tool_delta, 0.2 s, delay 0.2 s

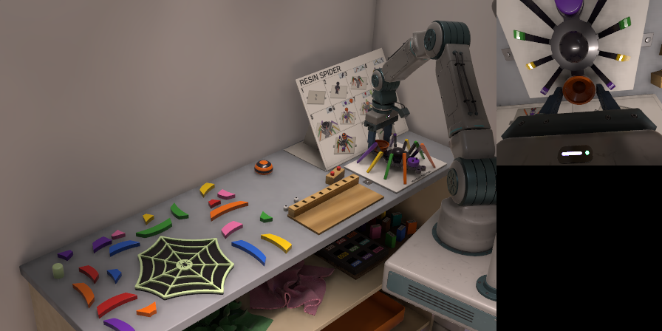R 420 1055 1981, 0 100 0, -75 0 -66, 65. Base. Camera 1108, 0 50 87, 100 0 0

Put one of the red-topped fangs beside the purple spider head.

R500500488500500500507
